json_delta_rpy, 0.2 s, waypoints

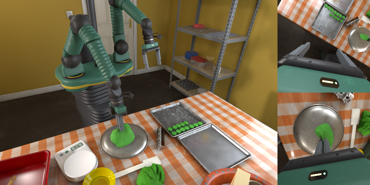R 517 -179 847, 19 -3 -98, 96 -18 20, 5. L 371 223 1060, 29 0 -96, 0 -100 0, 110. Base. Camera 1084 -583 1484, -63 59 -51, 68 73 0

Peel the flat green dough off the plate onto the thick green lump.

{"right": {"position": {"x": 3.6, "y": -0.3, "z": 9.6}, "rotation": {"roll": -0.3, "pitch": -1.1, "yaw": -0.1}, "grip": 0.06}, "left": {"position": {"x": 0.3, "y": 0.0, "z": -0.3}}}
